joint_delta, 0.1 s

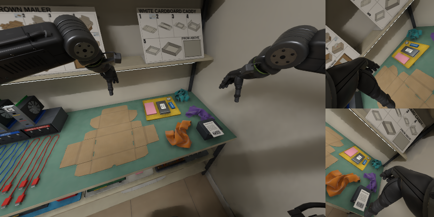R joints -2 121 17 117 101 -57 39, 466 -326 397, 0 0 -100, 100 0 0, 81, tips 13 -10 103, 18 89 104, 3 89 105, -11 90 102, -24 88 86. L joints 119 39 -95 100 82 -81 62, 554 127 412, 0 0 -100, -100 0 0, 81, tips 13 10 103, 18 -89 104, 3 -90 105, -11 -90 102, -24 -88 86. Torso joints 750. Base. Head -8 40. Camera 137 -13 629, 75 -11 -65, -14 -99 0

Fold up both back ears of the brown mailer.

R497503503499502501501500 L500501500498501500498500 B502503502
